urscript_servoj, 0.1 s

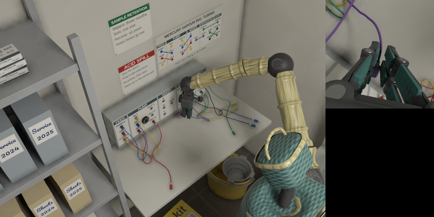R joints 135 30 30 95 -49 -59 6, 806 -251 131, 4 2 -100, -45 90 0, 13. Torso joints 576. Base. Camera -166 687 1539, 56 -44 -71, -67 -74 -7
servoj([2.3611, 0.5276, 0.5316, 1.6494, -0.8605, -1.0317, 0.1112])
rq_move(224)
set_torso([0.576])
set_base([0.000, 0.000, 0.0000])

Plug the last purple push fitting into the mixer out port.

servoj([2.3553, 0.4907, 0.5040, 1.6021, -0.8171, -1.0261, 0.2348])
rq_move(255)
set_base([0.000, 0.000, 0.0002])
